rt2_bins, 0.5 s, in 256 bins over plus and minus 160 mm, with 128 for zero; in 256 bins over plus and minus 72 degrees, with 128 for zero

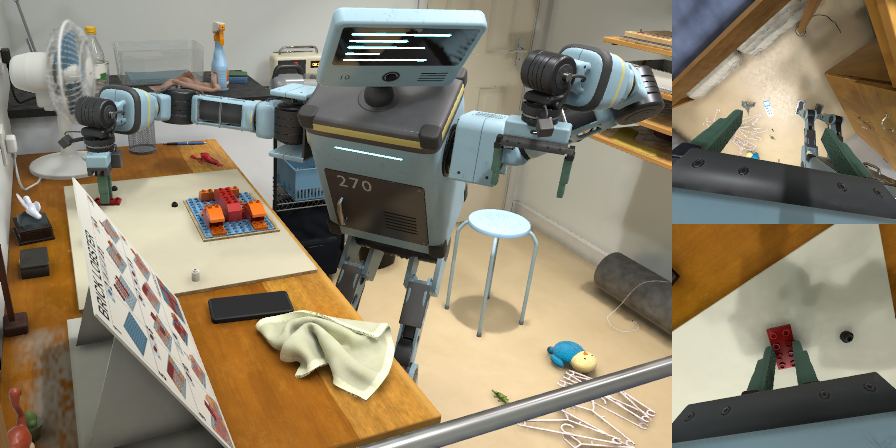R 419 -578 28, -1 0 -100, -85 -53 1, 25. L 333 384 227, 0 0 -100, 0 -100 0, 110. Base. Camera 1498 499 645, -83 -36 -42, -41 91 5

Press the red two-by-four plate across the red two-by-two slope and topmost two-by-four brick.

0 120 170 166 128 128 133 254 128 128 128 128 128 128 0 128 128 128
